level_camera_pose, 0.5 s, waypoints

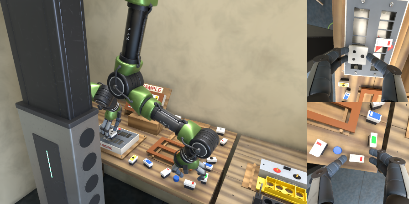R 165 613 672, 26 90 35, 96 -19 -22, 53, tips 0 -36 146, 12 34 147, -12 34 146. L -187 588 927, -15 99 6, 49 2 87, 39, tips 0 28 145, 12 -28 146, -12 -28 146. Base. Camera 676, 1 41 91, 100 -3 0
R541653418526590535596481478053t500500500i500500500m500500500 L453647482485599506549502587039t500500500i500500500m500500500 B500500500

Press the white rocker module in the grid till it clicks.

L453652482485599506549502587024t500487497i500512497m500511498
